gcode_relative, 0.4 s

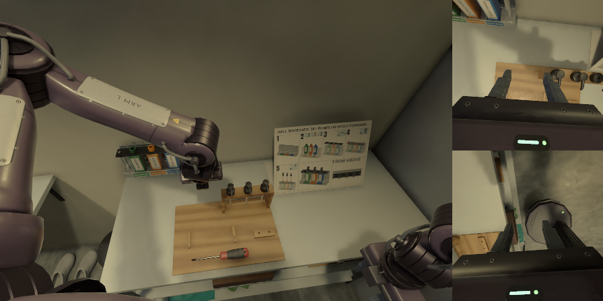R 325 -278 230, 2 -4 -100, -92 -38 0, 50. L 479 198 275, 43 19 -88, 40 -92 0, 56. Base. Head 16 47. Camera 133 21 811, 65 19 -73, 28 -96 0

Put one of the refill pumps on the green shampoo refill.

T1 G91 G1 X-0.2 Y0.7 Z0.2
T2 G91 G1 X6.7 Y-52.2 Z-22.4 A0.1 B0.0 C-0.5 S45.7
